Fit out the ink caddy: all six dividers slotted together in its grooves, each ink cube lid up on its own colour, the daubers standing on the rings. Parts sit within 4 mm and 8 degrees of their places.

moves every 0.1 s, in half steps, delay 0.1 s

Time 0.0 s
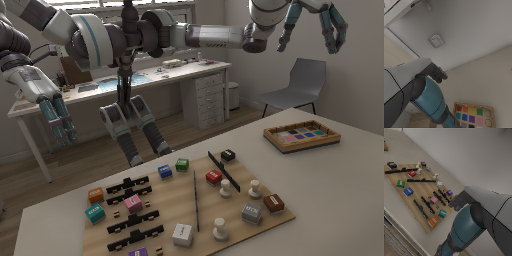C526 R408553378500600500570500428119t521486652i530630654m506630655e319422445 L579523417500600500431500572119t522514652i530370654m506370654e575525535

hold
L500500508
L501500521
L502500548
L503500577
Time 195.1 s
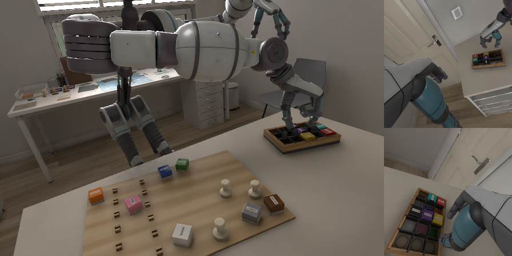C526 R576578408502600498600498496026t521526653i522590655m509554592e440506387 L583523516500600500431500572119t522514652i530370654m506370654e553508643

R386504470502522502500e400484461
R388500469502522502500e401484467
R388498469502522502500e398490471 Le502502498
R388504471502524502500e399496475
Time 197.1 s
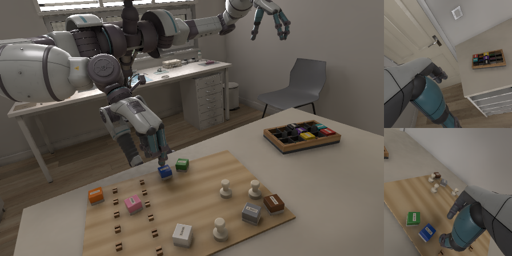C526 R463578377502600498567497426026t521526653i522590655m509555593e331507386 L583523516500600500431500572119t522514652i530370654m506370654e553508643

R390500469500524500500
R388502469500522500500
R390502469500522502500
R396500470500522502500
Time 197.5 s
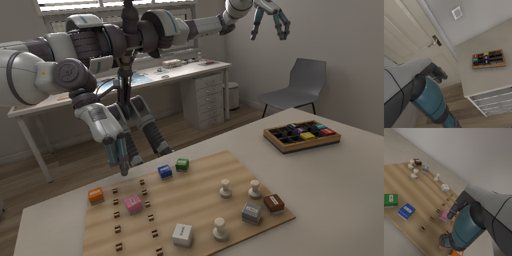C526 R440578370502600497554497416026t521526653i522590655m509555593e311511399 L583523516500600500431500572119t522514652i530370654m506370654e553508643

R410500474500520500500
R433500481500514500500
R458500488500508502500
R483500494
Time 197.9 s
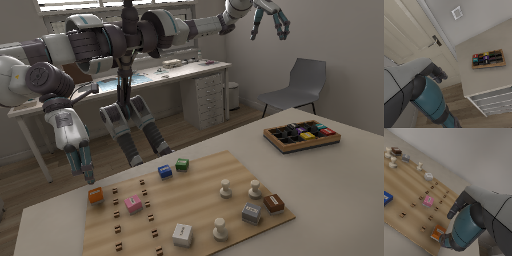C526 R423578366502600497543496410026t521526653i522590655m509555593e297513412 L582522516500600500431500572119t522514652i530370654m506370654e553508643

hold
hold
R500500500
hold
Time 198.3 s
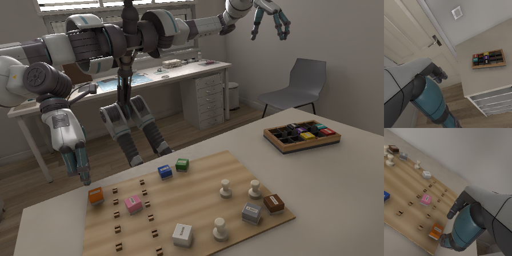C526 R422578365501600497543497410026t521526653i522590655m509555593e295513413 L583523516500600500431500572119t522514652i530370654m506370654e553508643

hold
R502508498
R505520497
R508538494502502500500
R508550494
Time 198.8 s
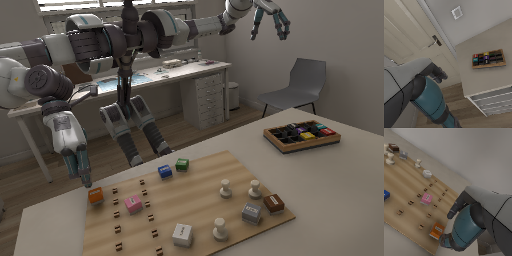C526 R422581365501600497543497410026t521526653i522590655m509555593e296513412 L583523516500600500431500572119t522514652i530370654m506370654e553508643

R505556495
R502550498t500502500i500498500
R500538500t500505500i501495500
R500526500
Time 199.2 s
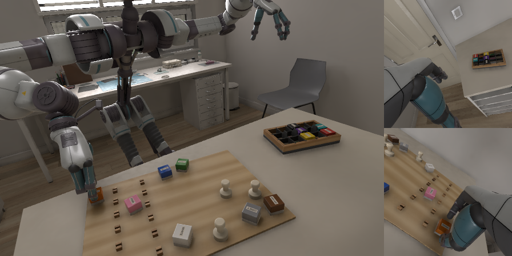C526 R424591364501600498542498409024t521527653i522589655m509555593e299513409 L583523516500600500431500572119t522514652i530370654m506370654e553509643

R500514500t500504500i501495500
Rt500504500i500495500
Rt500504500
Rt500500499i500499500
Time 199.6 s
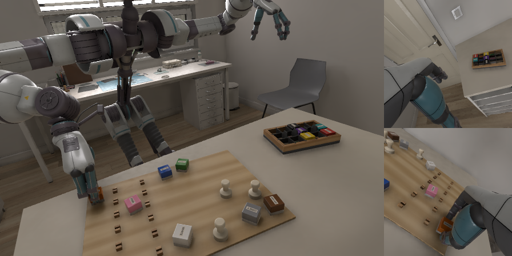C526 R424594364501600498542498409017t521532653i523584655m509555593e299513409 L583523516500600500431500572119t522514652i530370654m506370654e553509643

Rt500503499i500496499m500500498
Rt500505499i501495499m500499496
Ri501494499
R500494500t501506499m500500496
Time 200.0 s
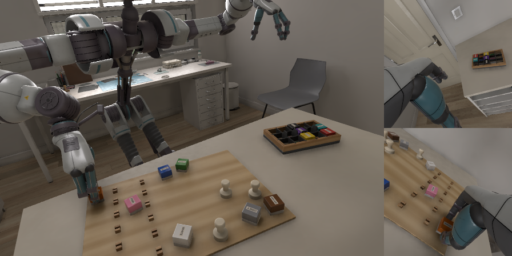C526 R423593364501600498542497409016t521532653i523583655m509554590e299513409 L583523516500600500431500572119t522514652i530370654m506370654e553509643

R500480500m500500496
R504456501m500500496
R512428503m500500496
R537424510500502500500
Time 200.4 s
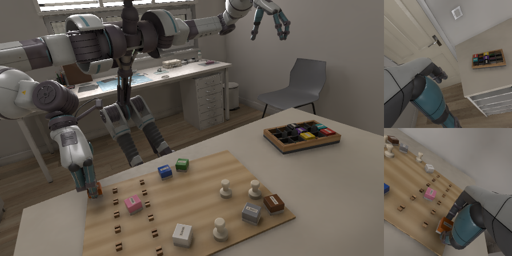C526 R424588364501600497542497409015t522532653i523583655m509554585e299513409 L583523516500600500431500572119t522514652i530370654m506370654e553509643

R573442521t500506499m500500497
R602468529500504500500
R616488532m500501498
R618498533500504502500e626490414
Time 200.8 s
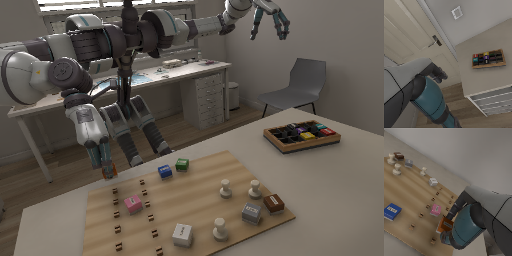C526 R442577370502600498540497408016t521532653i523583655m509555582e314512396 L583523516500600500431500572119t522514652i530370654m506370654e553509643

R617500535500504502500e633486419
R615498534500504500500e637486430
R615500536500504500500
R615500534500504500500
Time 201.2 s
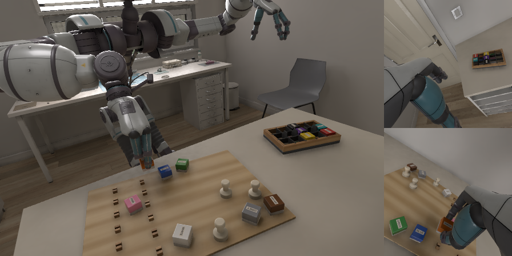C526 R465577376501600498537498407016t521533653i523583655m509555581e341509382 L582523516500600500431500572119t522514652i530370654m506370654e554509642

R617498535498504500500
R615502534500504500500e638498468
R615500534500504500500e639494476
R616498532498504500500e639492484
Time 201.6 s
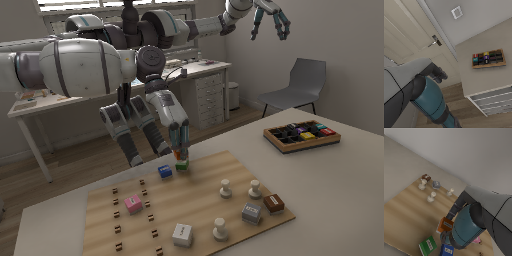C526 R489577383501600498534498406016t521533653i523583655m509555581e369509374 L583522516500600500431500572119t522514652i530370654m506370654e554509642

R615502534498504500500e635500491 Le498498502
R618496533498504498500e631500501
R615500534500504498500e629502509
R613504536500504500500e626504514
